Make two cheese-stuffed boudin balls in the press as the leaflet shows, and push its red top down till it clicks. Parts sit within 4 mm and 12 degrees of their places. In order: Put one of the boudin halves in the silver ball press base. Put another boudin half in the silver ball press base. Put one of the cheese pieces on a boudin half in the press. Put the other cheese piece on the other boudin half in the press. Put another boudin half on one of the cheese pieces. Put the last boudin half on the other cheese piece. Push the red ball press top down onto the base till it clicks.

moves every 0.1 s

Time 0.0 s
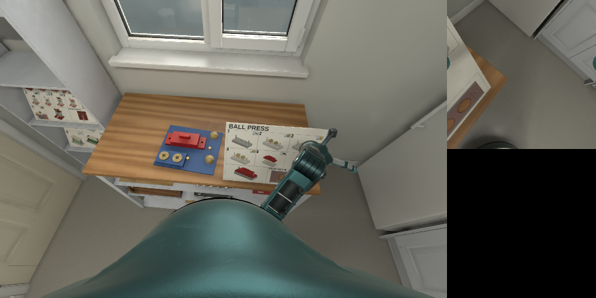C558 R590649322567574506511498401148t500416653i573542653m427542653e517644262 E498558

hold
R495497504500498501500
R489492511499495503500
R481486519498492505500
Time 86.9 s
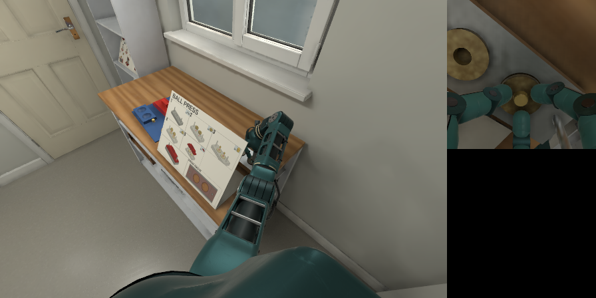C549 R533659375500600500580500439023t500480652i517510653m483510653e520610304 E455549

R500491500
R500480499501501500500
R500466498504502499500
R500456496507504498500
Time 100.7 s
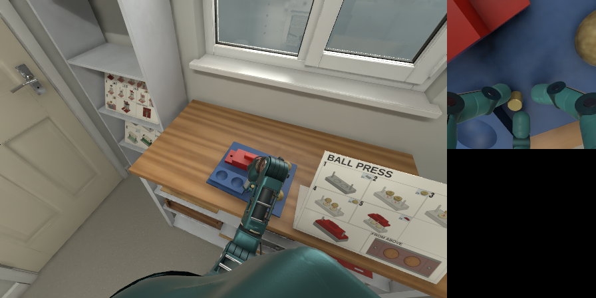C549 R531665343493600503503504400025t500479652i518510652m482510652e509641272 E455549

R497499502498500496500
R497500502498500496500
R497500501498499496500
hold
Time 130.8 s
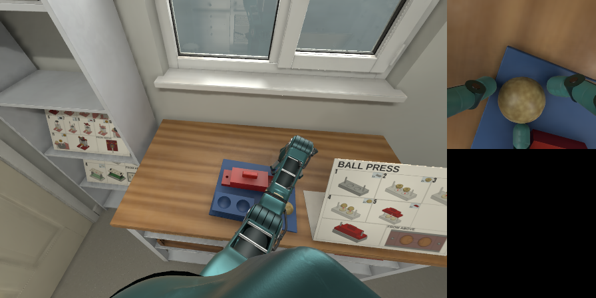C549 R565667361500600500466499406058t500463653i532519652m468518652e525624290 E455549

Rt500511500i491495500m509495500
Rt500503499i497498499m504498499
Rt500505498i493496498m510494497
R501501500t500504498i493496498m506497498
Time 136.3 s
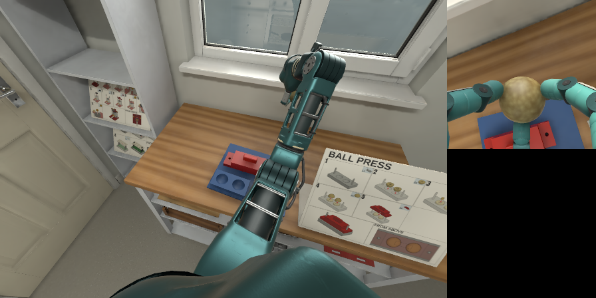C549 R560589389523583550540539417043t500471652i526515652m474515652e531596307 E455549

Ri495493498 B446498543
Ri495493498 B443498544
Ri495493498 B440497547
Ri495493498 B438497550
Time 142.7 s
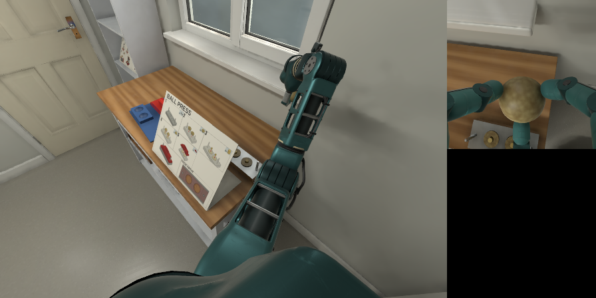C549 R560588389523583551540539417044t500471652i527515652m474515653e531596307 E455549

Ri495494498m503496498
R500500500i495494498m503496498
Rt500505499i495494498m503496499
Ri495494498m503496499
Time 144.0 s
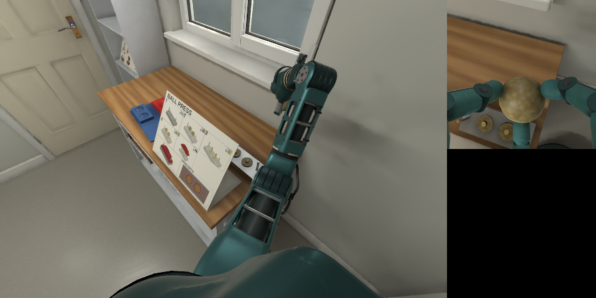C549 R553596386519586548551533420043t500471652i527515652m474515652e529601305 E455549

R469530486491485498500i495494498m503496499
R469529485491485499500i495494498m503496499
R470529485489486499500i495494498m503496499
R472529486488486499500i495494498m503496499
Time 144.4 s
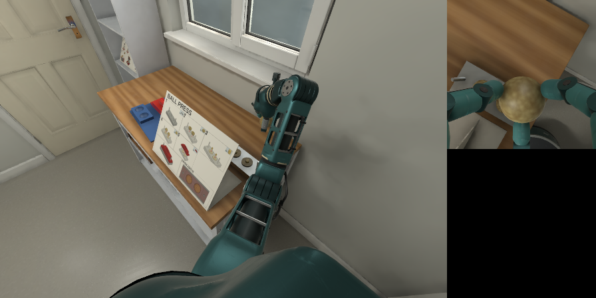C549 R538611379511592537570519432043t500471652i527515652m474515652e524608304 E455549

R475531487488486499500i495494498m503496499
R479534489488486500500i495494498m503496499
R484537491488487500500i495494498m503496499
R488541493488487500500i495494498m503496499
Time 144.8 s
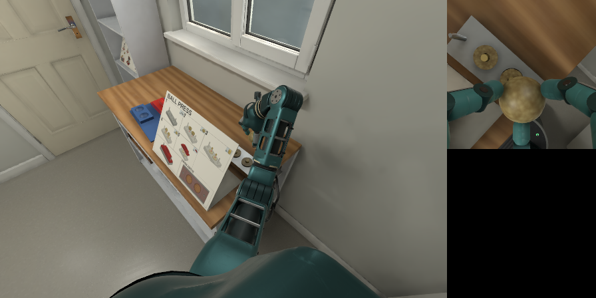C549 R529627374506597521584507445043t500471652i527515652m474515652e520612304 E455549

R491544495488487501500i495494498m503496499
R494545497488487502500i495494498m503496499
R496546499489487502500i495494498m503496499
R498542500491489501500i495494498m503496499
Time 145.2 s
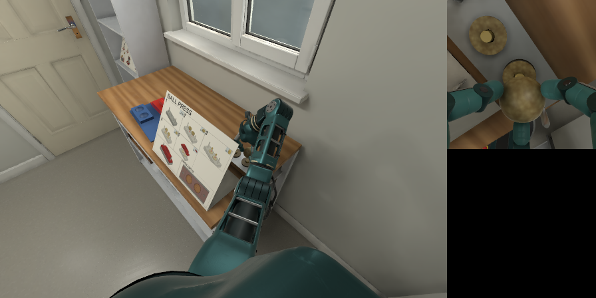C549 R526647372501600504593501462043t500471652i527515652m474515652e518611304 E455549

R499532500494492501500i495494498m503496499
R499519499497495501500i495494498m503496498
R500507499i495494498m503496498
R500501500500500500500i495494498m503496499
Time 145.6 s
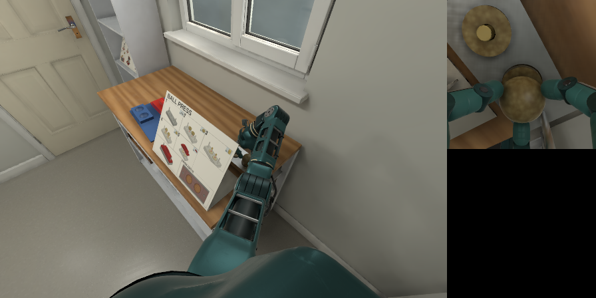C549 R526655372500600500595500468043t500471652i527515652m474515652e519609306 E455549

Ri495494498m503496499
Ri495494498m503496499
Ri495494498m503496499
Ri495494498m503496499
R500504501i495494498m503496499
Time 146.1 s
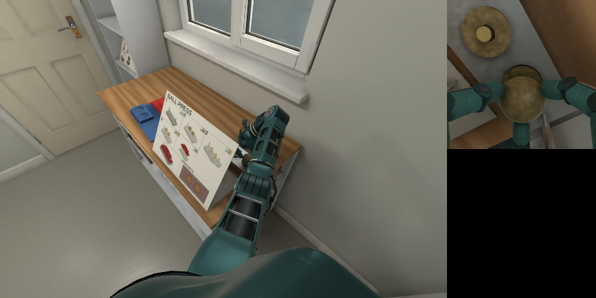C549 R526655372500600500595500468043t500471652i527515652m474515652e519609306 E455549

R500509503i495494498m503496499
R499510503i495494498m503496499
R499509501i495494498m503496499
R500505500i495494498m503496499
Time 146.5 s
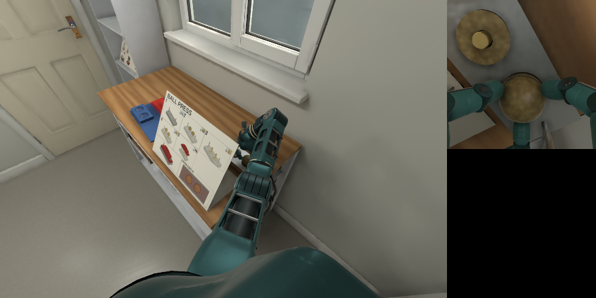C549 R526659373500600500595500468043t500471652i527515652m474515652e518608306 E455549

Ri495494498m503496499
Ri495494498m503496499
Ri495494498m503496499
Rt500504499i496495499m502497499
Rt500502499i498498499m501499499
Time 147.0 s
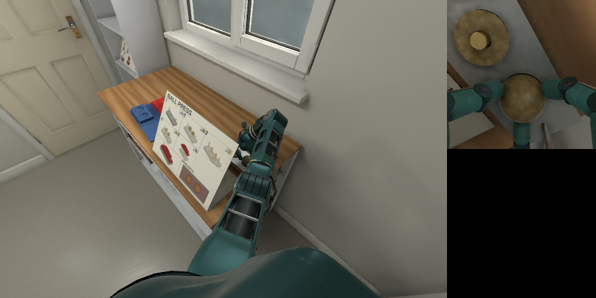C549 R526659373500600500595500468044t500471652i527515652m474515652e518608306 E455549

Rt500499500i501500500m499500500
Rm499501500
Rt500498500i501501500m498501500
Rt500497500i502501500m498501500
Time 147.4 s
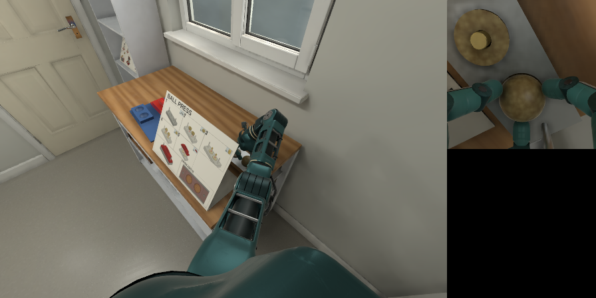C549 R526659373500600500595500468046t500469652i528516652m472516652e518608306 E455549

Rt500494500i505503500m495503500
Ri504502500
Rt500496500
hold
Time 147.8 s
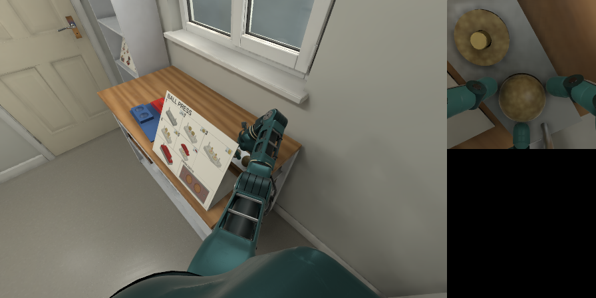C549 R526659373500600500595500468056t500464652i532518652m468518652e518608306 E455549

R500499500
R500491500501501500500
R500481500502502500500
R499469499505505500500
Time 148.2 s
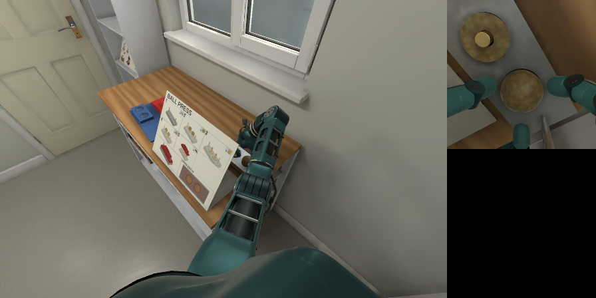C549 R526653373500600503594501466058t500463652i532519652m468519652e518609306 E455549

R498458497509508499500
R498454496511510499500
R498453495511511500500
R498452495511511501500
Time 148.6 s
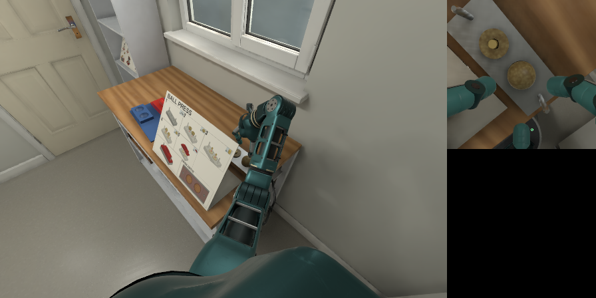C549 R526635372502599517589506454058t500463652i532519652m468519652e518614302 E455549

R498452496512511501500
R498453496511512501500
R498453495511513501500
R498453496511513501500
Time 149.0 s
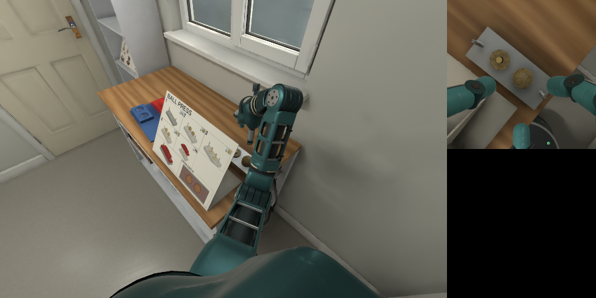C549 R525612370506593536577518439058t500463652i532519652m468519652e519614302 E455549

R498454496511512501500
R498455496510512502500
R498459496509511502500
R498467497507509502500
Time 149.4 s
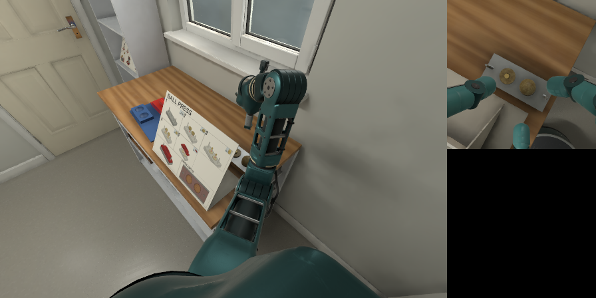C549 R524593369511587548565530430058t500463652i532519652m468519652e519609305 E455549

R499477498505506501500
R499489500503503501500
R500497500
R500500500
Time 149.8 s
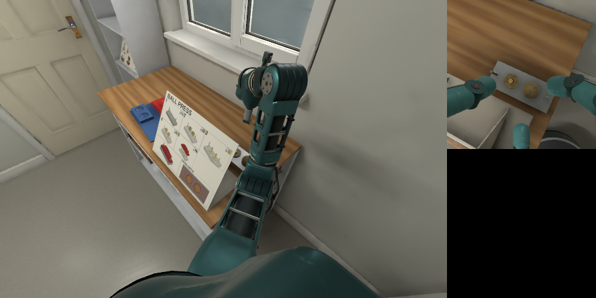C549 R524588369512586550562533429058t500463652i532519652m468519652e519607307 E455549

hold
hold
B500500505
B500500513
B500500524
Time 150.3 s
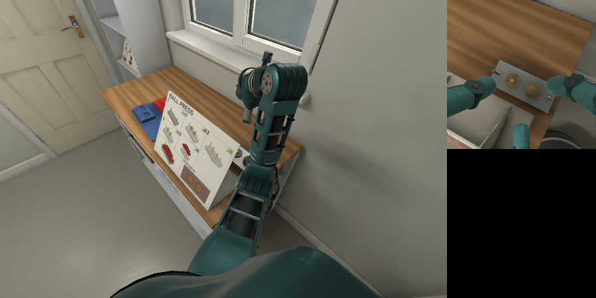C549 R524588369512586550562533429058t500463652i532519652m468519652e519607307 E455549

B500500535
R498500500 B500500544
B500500552
B500500560
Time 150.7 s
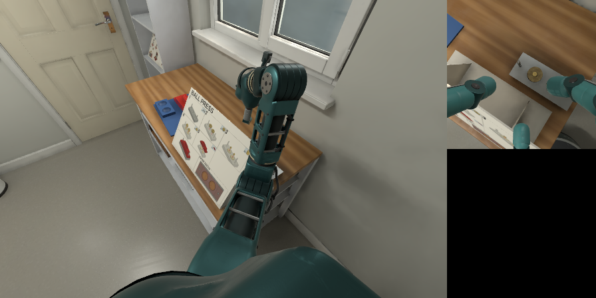C549 R523588369512586550562533429058t500463652i532519652m468519652e519607307 E455549

B500500566
B500500571
R499499500 B500500575
B500500578
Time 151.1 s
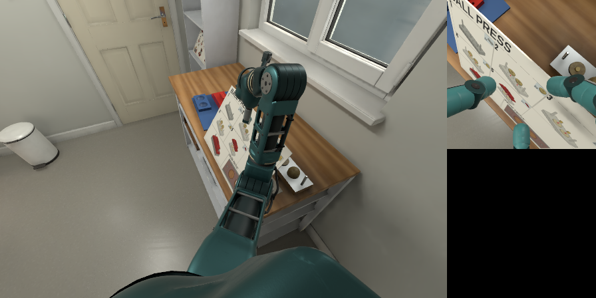C549 R523588369512586550562533429058t500463652i532519652m468519652e519607307 E455549

B500500579
B500500579
B500500577
B500500574
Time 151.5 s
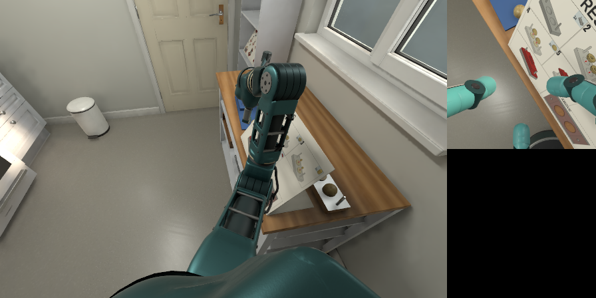C549 R523588369512586550562533429058t500463652i532519652m468519652e519607307 E455549

B500500570
B500500564
B500500557
B500500550
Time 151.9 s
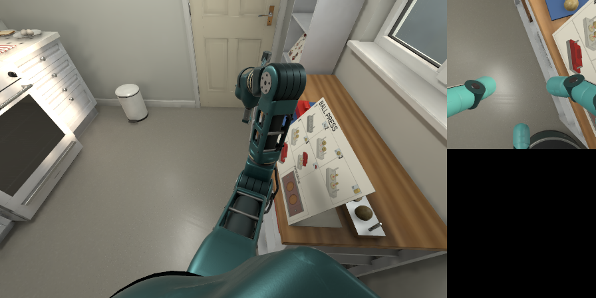C549 R523588369512586550562533429058t500463652i532519652m468519652e517607307 E455549

R501500499 B500500541
B500500532
R501500500 B500500522
R501500500 B500500511
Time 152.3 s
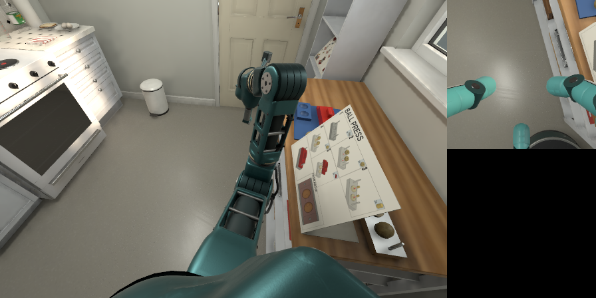C549 R523588369512586550562533429058t500463652i532519652m468519652e519607307 E455549

R502500500 B502500501
B506500494
B512500487
B519499480
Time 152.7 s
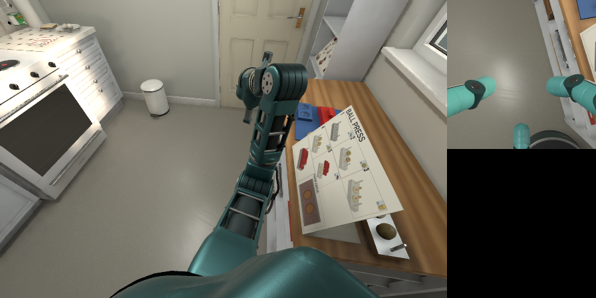C549 R524588369512586550562533429058t500463652i532519652m468519652e519607307 E455549

B526499474
B532499469
B537499464
B542498457
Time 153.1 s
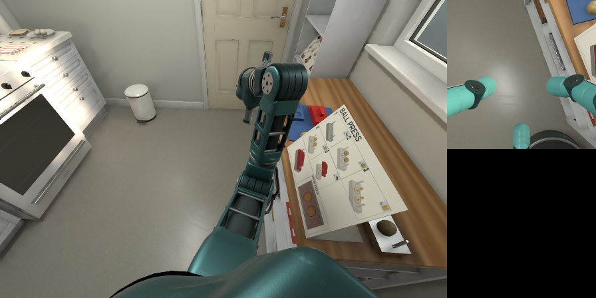C549 R524588369512586550562533429058t500463652i532519652m468519652e519607307 E455549

R500500500 B548498452
B552497448
R500501501 B556497443
B560497440
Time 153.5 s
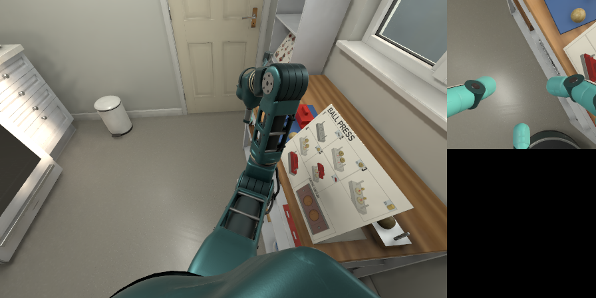C549 R524588369512586550562533429058t500463652i532519652m468519652e520607307 E455549

B564496437
B566496433
B569495432
R501500501 B571495429
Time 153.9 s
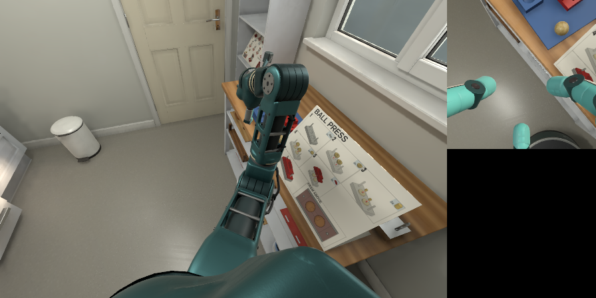C549 R524588369512586550562533429058t500463652i532519652m468519652e520607307 E455549

B571495429
B571495429
B572495429
B571495429
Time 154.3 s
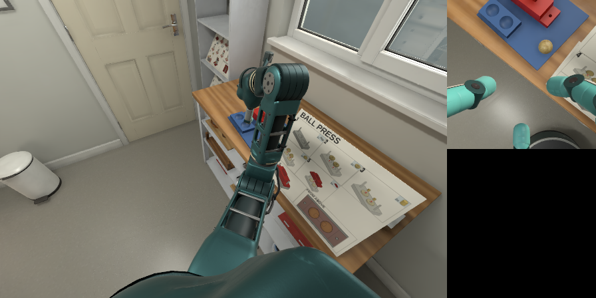C549 R524588369512586550562533429058t500463652i532519652m468519652e520607307 E455549

B569495431
B568495432
B566495435
B562496438
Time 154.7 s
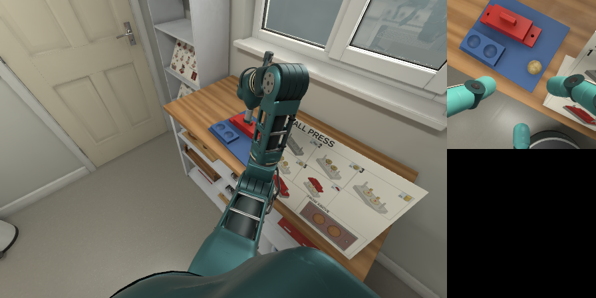C549 R524588369512586550562533429058t500463652i532519652m468519652e520607307 E455549

B558496443
B555496446
B551497451
R500500500 B546497457
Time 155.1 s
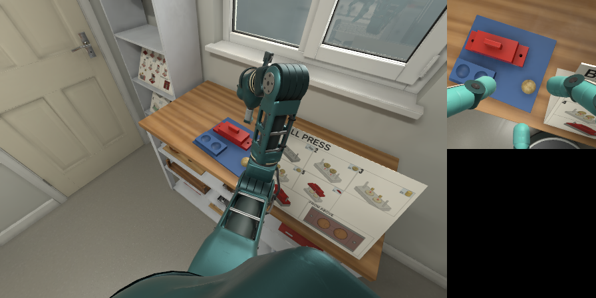C549 R524588369512586550562533429058t500463652i532519652m468519652e520607307 E455549

B540498462
B534498468
B528499474
B523499481
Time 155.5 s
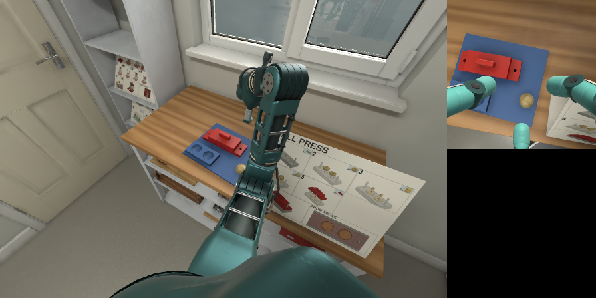C549 R524588369512586550562533429058t500463652i532519652m468519652e520607306 E455549

B517499487
R499499499 B510499492
hold
hold
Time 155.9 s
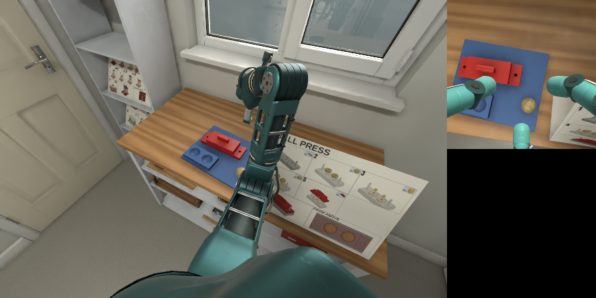C549 R524588368512586550562533429058t500463652i532519652m468519652e520607306 E455549

hold
hold
R499501501
hold
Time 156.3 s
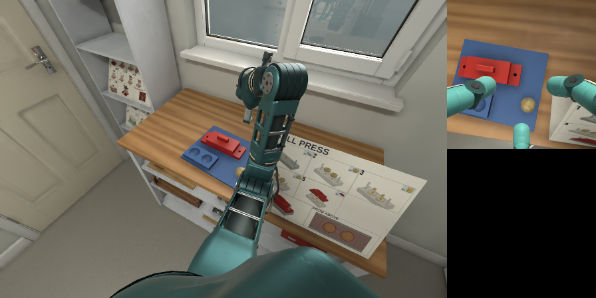C549 R524588369512586550562533429058t500463652i532519652m468519652e519607307 E455549

hold
hold
hold
hold
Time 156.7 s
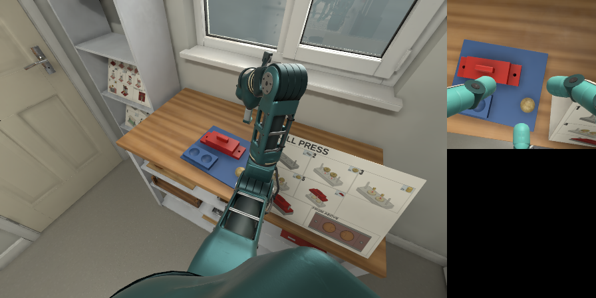C549 R524588369512586550562533429058t500463652i532519652m468519652e519607307 E455549

R497509500498503501500 B500500500
R494520500496505503500
R490532500494508505500
R488540500493511506500
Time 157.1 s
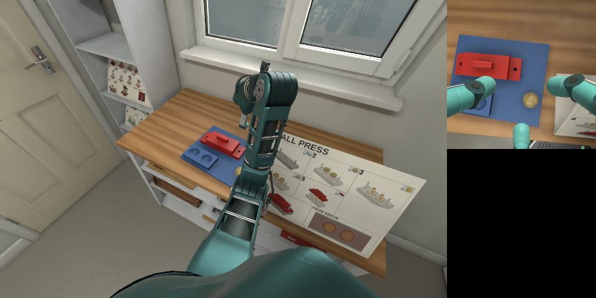C549 R522594369512588546557532424058t500463652i532519652m468519652e516612305 E455549

R487544501492512506500
R488546501491512506500
R490547500490512506500
R492547500490512505500
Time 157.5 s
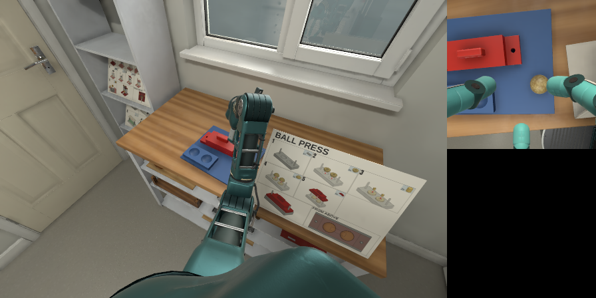C549 R517614369510594532539526411058t500463652i532519652m468519652e508621300 E455549

R495547499490511505500
R498547498490511505500
R501547496490511505500
R504547494490510505500
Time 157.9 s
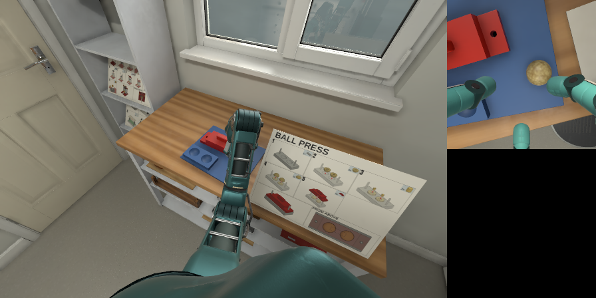C549 R515638367505599513519511402058t500463652i532519652m468519652e504627295 E455549

R508544491491509505500
R510540491492508504500
R508532493495505503500
R504522497498503501500
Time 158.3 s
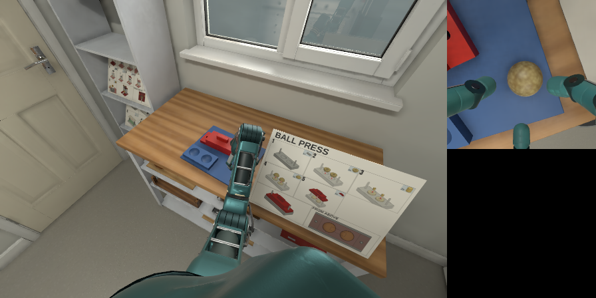C549 R518654364500600500508500400058t500463652i532519652m468519652e505631290 E455549

R501511499500501500500
hold
hold
hold
hold
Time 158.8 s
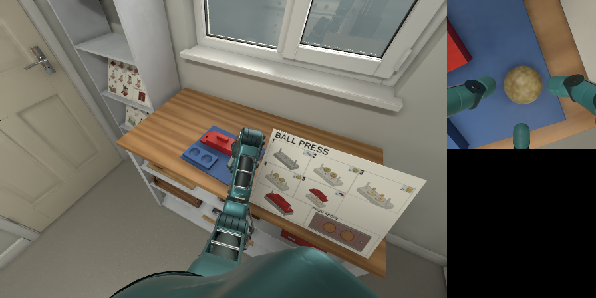C549 R519658363499600500506500400058t500463652i532519652m468519652e505632289 E455549

R500508499
R501517498
R501520498
R500517499
